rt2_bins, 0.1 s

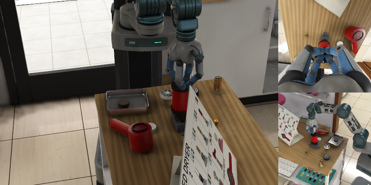R 658 167 183, 0 0 -100, -42 -91 0, 6, tips 0 -11 156, 13 0 157, 0 14 157, -12 0 157. Base. Camera 1844 56 901, -84 -2 -53, -1 100 -3

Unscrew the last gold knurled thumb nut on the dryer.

0 128 128 128 128 128 170 255 128 128 128 128 128 128 128 128 128 128 128 128 128 128 128
